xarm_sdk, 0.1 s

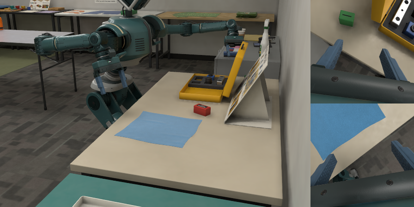R 263 -511 158, 37 -9 -92, -28 -96 -1, 106. L 511 426 134, 33 -58 -75, -87 -50 1, 72. Base. Camera 1059 -1657 598, -44 83 -35, 89 46 -1
right.set_servo_cartesian([262.8, -510.8, 157.8, -179.2, -22.4, -16.3])
right.set_gripper_position(818)
left.set_servo_cartesian([510.5, 426.4, 133.5, 179.5, -41.7, -59.8])
left.set_gripper_position(553)
base.move(0.0, 0.0, 0.0)

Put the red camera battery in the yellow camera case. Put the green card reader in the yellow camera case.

right.set_servo_cartesian([285.6, -489.4, 151.7, -179.0, -22.8, -16.4])
right.set_gripper_position(508)
left.set_servo_cartesian([534.7, 416.8, 124.6, 179.4, -41.7, -59.8])
base.move(-0.2, 0.0, 0.0)
